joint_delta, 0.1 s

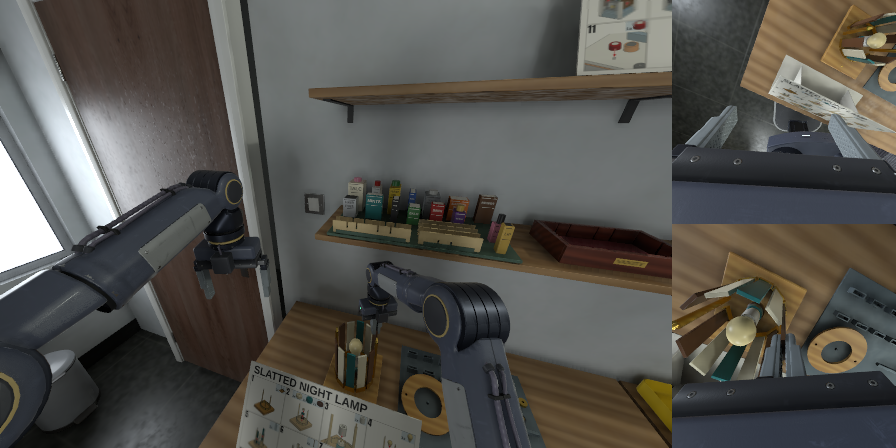R joints -17 49 -16 69 -9 65 0, 586 -162 972, 0 0 -100, 16 -99 0, 4. L joints -20 19 1 63 -20 104 17, 457 186 1260, 0 0 -100, 0 -100 0, 110. Torso joints 543. Base. Camera 66 -4 1592, 91 -5 -41, -5 -100 0

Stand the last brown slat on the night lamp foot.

R502505500503500492500496 B500500500
